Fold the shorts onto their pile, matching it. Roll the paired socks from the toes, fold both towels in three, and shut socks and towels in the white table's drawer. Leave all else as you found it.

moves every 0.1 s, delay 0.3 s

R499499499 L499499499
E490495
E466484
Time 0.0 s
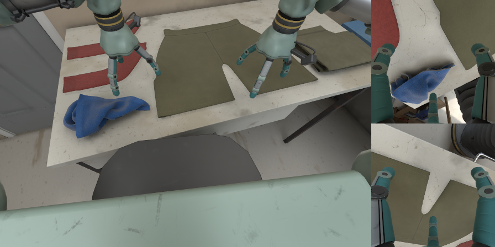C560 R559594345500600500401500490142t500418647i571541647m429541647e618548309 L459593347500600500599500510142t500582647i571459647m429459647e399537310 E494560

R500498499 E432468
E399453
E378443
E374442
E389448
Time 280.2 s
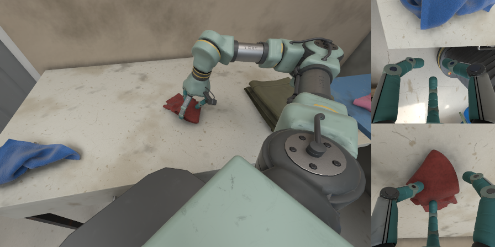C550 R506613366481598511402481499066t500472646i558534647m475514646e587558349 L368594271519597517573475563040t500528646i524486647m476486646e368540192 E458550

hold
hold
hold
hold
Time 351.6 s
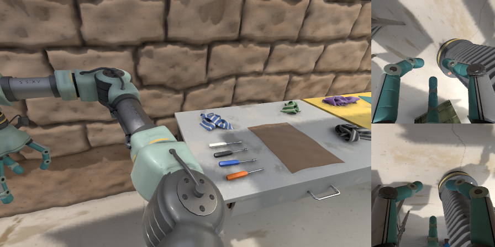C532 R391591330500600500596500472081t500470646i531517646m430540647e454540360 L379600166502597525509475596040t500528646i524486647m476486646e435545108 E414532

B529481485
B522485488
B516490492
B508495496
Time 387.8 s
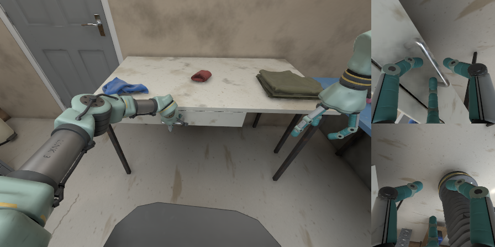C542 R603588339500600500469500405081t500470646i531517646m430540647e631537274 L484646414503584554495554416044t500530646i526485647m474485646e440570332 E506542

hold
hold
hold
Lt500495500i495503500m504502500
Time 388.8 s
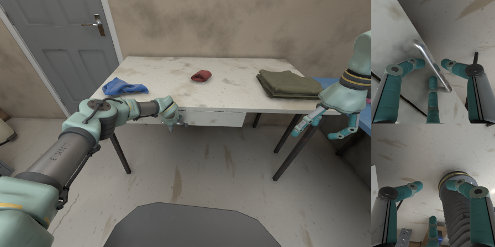C542 R603588338500600500469500405081t500470646i531517646m430540647e631537274 L484648416503584554495554416034t500524646i521488647m478487646e442571332 E506542

Lt500495500i495503500m504503500
Lt500495500i495503500m504503500
Lt500495500i495503499m504502500
Lt500501500i495503500m504502500
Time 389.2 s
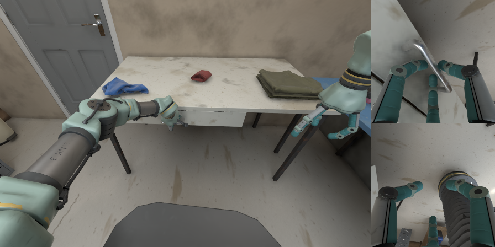C542 R603588339500600500469500405081t500470646i531517646m430540647e631537274 L484648416503584554495554416021t500518646i515491647m483490647e442571332 E506542

Lt500501500i495503500m505502500
Li495503500m505502500
Li495503500m505503500
Lm505503500
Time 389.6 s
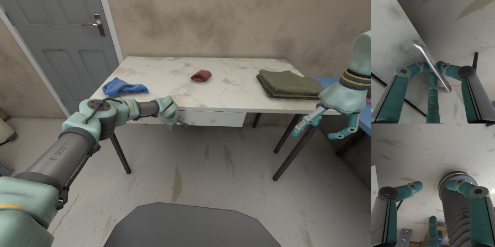C542 R603588338500600500469500405081t500470646i531517646m430540647e631537274 L484648416503584554495554416012t500516647i510494647m487493647e442571332 E506542

Lm505503500
Lt500496499i495502498m504502498
Lt500488494i485508489m514508490
Lt500479489i474514479m524514480
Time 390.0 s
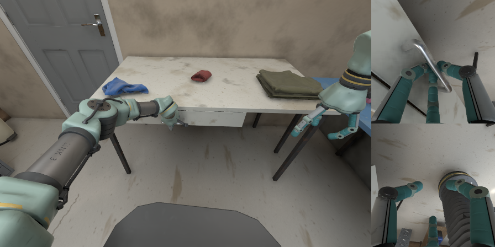C542 R603588338500600500469500405081t500470646i531517646m430540647e631537274 L484648416503584554495554416006t500517647i506497648m492495647e442571332 E506542

Lt500474483i468516469m531516471
Li469515471m530514473
Li468515471
Lt500477485
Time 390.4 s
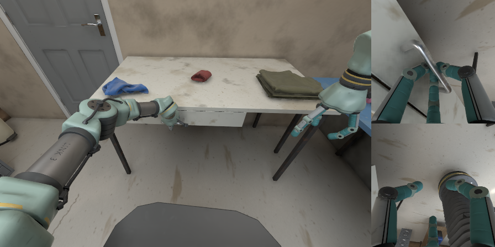C542 R603588338500600500469500405081t500470646i531517646m430540647e631537274 L484649416503584554495554416000t500512645i504501646m494500645e442572331 E506542

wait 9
L499495497
L499495496
L499495493
L499495490
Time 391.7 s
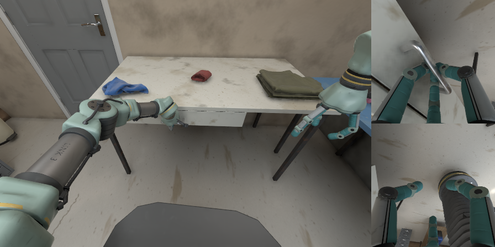C542 R603588338500600500469500405081t500470646i531517646m430540647e632537274 L484649415503584555495555416000t500511645i504501645m494501645e442572331 E506542

L499495488
L499495485
L499495483
R499498498 L498495481
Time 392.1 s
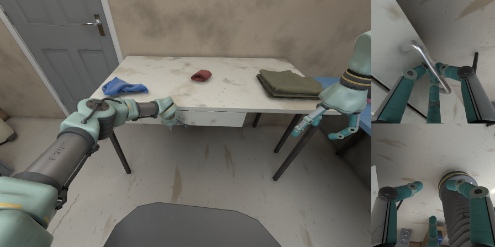C542 R603588338500600500469500405081t500470646i531517646m430540647e632537273 L484649414503584555496555416000t500511645i504501645m494500645e440571331 E506542

L498495478
L498495475m530514474
L498495472
L498496469
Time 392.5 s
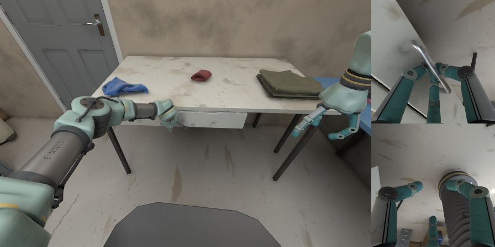C542 R603588338500600500469500405081t500470646i531517646m430540647e632537273 L483649410503584555495555417000t500511645i504501645m494500645e437569331 E506542

L498495466
L498495464
L498495463
L498496461
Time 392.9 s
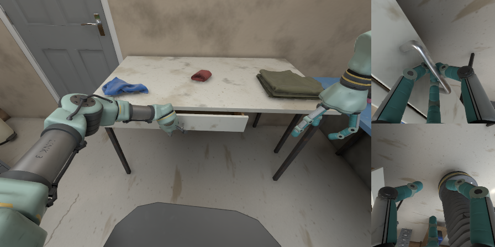C542 R603588338500600500469500405081t500470646i531517646m430540647e632537273 L483649402503584555495555417000t500511645i504501645m494500645e432567330 E506542

L498496460
L497495459
L497495460
L498496460
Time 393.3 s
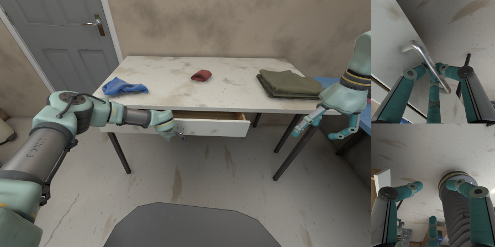C542 R603588338500600500469500405081t500470646i531517646m430540647e632537273 L482649392503583555495555417000t500511645i504501645m494500645e427564330 E506542

L498496461
L498496462
L498496464
L498496466
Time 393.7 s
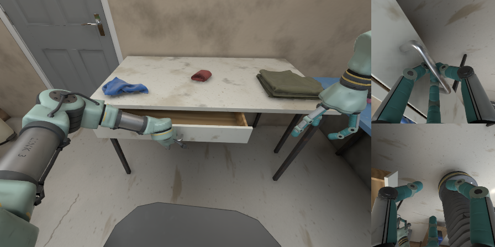C542 R603588338500600500469500405081t500470646i531517646m430540647e632537273 L482649381503583555495555417000t500511645i504501645m494500645e423563329 E506542

L498496469
L498496472
L498496476
L499496479
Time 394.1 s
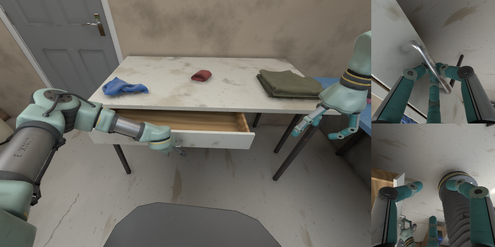C542 R603588338500600500469500405081t500470646i531517646m430540647e632537274 L481649372503583555496555417000t500511645i504501645m494500645e421562328 E506542

L499495485
hold
hold
hold
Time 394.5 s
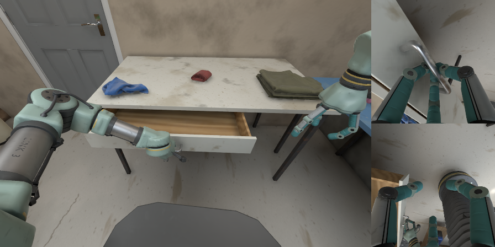C542 R603588338500600500469500405081t500470646i531517646m430540647e632537274 L481649367503583555495555417000t500511645i504501645m494500645e420562328 E506542

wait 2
R499500498
R499502498e498505504 Le496503499
R499506498e498508504 Le496503499
R499509498e498511504 Le496504499
R499511498e498514504 Le496503499
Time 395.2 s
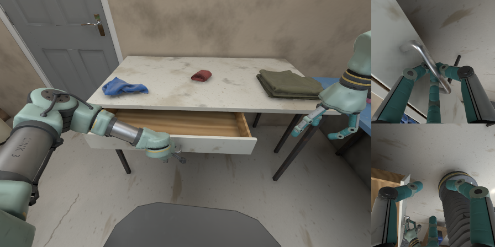C542 R603588338500600500469500405081t500470646i531517646m430540647e632537274 L481649366503584555496555417000t500511645i504501645m494500645e420562328 E506542

R499514498e498517504 Le496503500
R499516498e497519504 Le496504499
R499519498e497522504 Le496504499
R499521499e497524504 Le496504498
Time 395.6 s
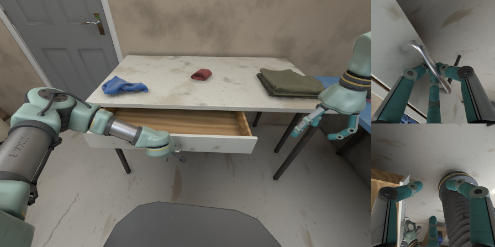C542 R603588338500600500469500405081t500470646i531517646m430540647e632538274 L481646366503584555496555417000t500511645i504501645m494500645e419561328 E506542

R499523499e498526504 L500494495e496505498
R499525499e498527504 Le496505497
R500526498e498529503 Le495506497
R500528498e498530503 Le495507496
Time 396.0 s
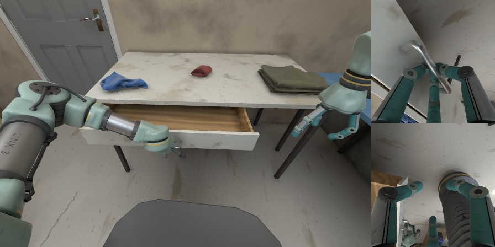C542 R603588338500600500469500405081t500470646i531517646m430540647e632537274 L481640366503584555496555417000t500511645i504501645m494500645e418556328 E506542

R500529498e498532503 Le495507496
R499530498e498532504 Le495508495
R499530499e498533504 Le495508495
R499530499e498532504 Le496508495
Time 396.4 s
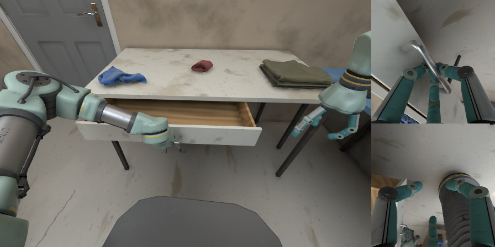C542 R603588338500600500469500405081t500470646i531517646m430540647e632538274 L481630366503584555496555417000t500511645i504501645m494500645e416549327 E506542

R499530499e498532504 Le496508494
R499529498e498531503 Le496508494
R499528498e498531503 Le496509493
R499527498e498530503 Le496509493
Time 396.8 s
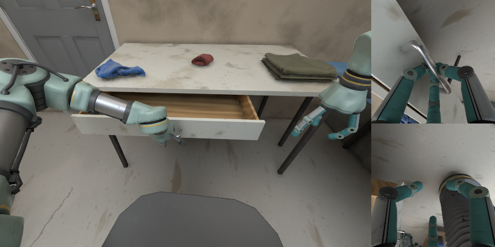C542 R603588338500600500469500405081t500470646i531517646m430540647e632538274 L481620366503584555496555417000t500511645i504501645m494500645e415542325 E506542

R499525499e498529503 L499495497e496509493
R500524499e498527504 Le497508494
R500521499e498524503 Le497508494
R499519498e499522503 Le498507495
